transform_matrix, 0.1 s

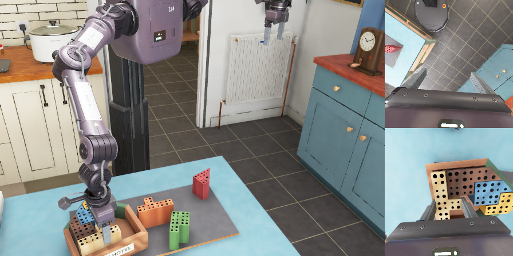R 439 -608 105, 0 0 -100, -95 33 0, 57. L 466 301 496, 0 0 -100, 0 100 0, 110. Camera 1060 -1015 869, -52 69 -50, 79 62 3
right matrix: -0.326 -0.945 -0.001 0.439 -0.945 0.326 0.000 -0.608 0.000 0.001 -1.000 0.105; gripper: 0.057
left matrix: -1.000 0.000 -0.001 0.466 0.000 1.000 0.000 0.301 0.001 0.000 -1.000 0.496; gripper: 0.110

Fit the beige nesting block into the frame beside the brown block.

right matrix: -0.326 -0.945 -0.002 0.438 -0.945 0.326 0.001 -0.608 0.000 0.002 -1.000 0.096; gripper: 0.072
